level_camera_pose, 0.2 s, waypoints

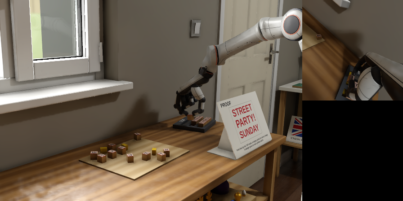R 181 405 1540, 12 99 -9, -84 15 52, 7, tips 25 46 155, 26 86 156, 9 64 89, -15 61 80, -31 59 72. Base. Camera 1218, 0 21 98, 100 -1 0
R545601635512599491416515552007t500500500i500500500m500500500r500500500l500500500 B500500500

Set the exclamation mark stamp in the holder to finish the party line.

R548603639512599492412515546000t501512495i501489495l501500500
